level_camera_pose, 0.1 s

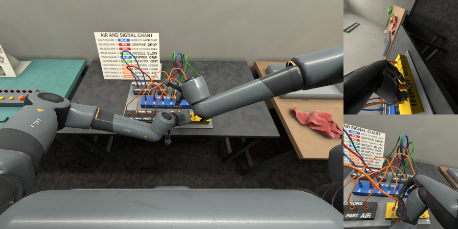R 28 495 396, -36 93 3, 39 12 91, 0, tips 17 37 107, 24 51 109, 6 45 63, -14 42 56. L 52 635 373, -9 85 52, -97 4 -24, 24, tips 17 -27 124, 25 -67 125, 6 -67 124, -14 -67 121. Base. Head 0 57. Camera 713, 0 84 54, 100 0 0
R507624349464593503539512591000t500500500i500500500m500500500r500500500 L513659343491585552403504476024t500500500i500500500m500500500r500500500 B500500500 E500500

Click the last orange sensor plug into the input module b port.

Rt500506497i499494496
